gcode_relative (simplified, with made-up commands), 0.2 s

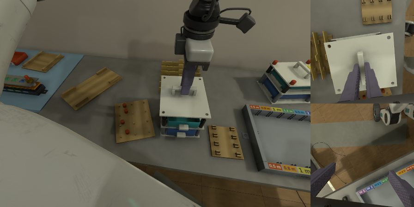R 330 -425 218, 0 0 -100, 30 95 0, 128. L 448 104 182, 0 0 -100, -90 -43 0, 12. Base. Head 29 52. Camera 136 36 495, 54 30 -78, 48 -88 0

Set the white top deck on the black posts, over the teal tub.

T2 G91 G1 X10.3 Y-0.1 Z-12.3 A0.0 B0.0 C0.0 S0.0
